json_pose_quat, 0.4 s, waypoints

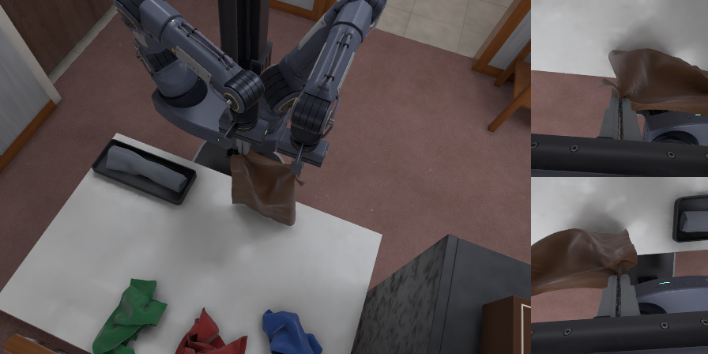R 311 194 1100, 0 0 -100, -1 -100 0, 3. L 309 342 1100, 0 0 -100, 0 -100 0, 3. Base. Camera 799 403 1940, -45 -13 -88, -36 93 5
{"right": {"position": [0.311, 0.194, 1.100], "rotation": [0.000, 1.000, -0.004, 0.000], "gripper": 0.003}, "left": {"position": [0.309, 0.342, 1.100], "rotation": [0.001, 1.000, -0.002, -0.002], "gripper": 0.003}, "base": [0.000, 0.000, 0.000]}

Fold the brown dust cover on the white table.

{"right": {"position": [0.306, 0.193, 1.066], "gripper": 0.000}, "left": {"position": [0.305, 0.343, 1.065], "gripper": 0.001}}
